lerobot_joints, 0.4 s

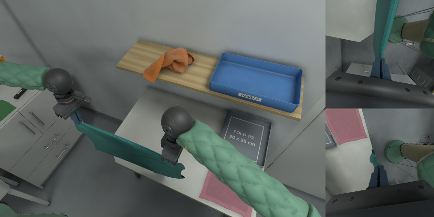R joints 129 78 -105 140 -60 101 -17, 430 -341 413, -14 2 -99, -98 16 14, 3. L joints 115 43 -95 130 120 -90 -14, 500 91 413, -14 2 -99, -98 16 14, 3. Torso joints 677. Base. Camera 170 -420 1072, 57 22 -79, 27 -96 -7
{"right_j1.pos": 129.2, "right_j2.pos": 77.8, "right_j3.pos": -105.5, "right_j4.pos": 139.6, "right_j5.pos": -59.7, "right_j6.pos": 101.0, "right_j7.pos": -16.9, "right_grip.pos": 3, "left_j1.pos": 115.5, "left_j2.pos": 43.1, "left_j3.pos": -94.6, "left_j4.pos": 130.2, "left_j5.pos": 120.1, "left_j6.pos": -89.6, "left_j7.pos": -13.6, "left_grip.pos": 3, "t1.pos": 677.2, "forward.pos": 0.0, "left.pos": 0.0, "turn_left.pos": 0.0}

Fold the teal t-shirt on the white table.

{"right_j1.pos": 125.5, "right_j2.pos": 78.3, "right_j3.pos": -108.0, "right_j4.pos": 140.1, "right_j5.pos": -61.2, "right_j6.pos": 99.2, "right_j7.pos": -17.6, "right_grip.pos": 0, "left_j1.pos": 112.8, "left_j2.pos": 42.6, "left_j3.pos": -97.4, "left_j4.pos": 130.4, "left_j5.pos": 119.7, "left_j6.pos": -88.3, "left_j7.pos": -14.0, "left_grip.pos": 0, "t1.pos": 676.3, "forward.pos": 0.0, "left.pos": 0.0, "turn_left.pos": 0.0}
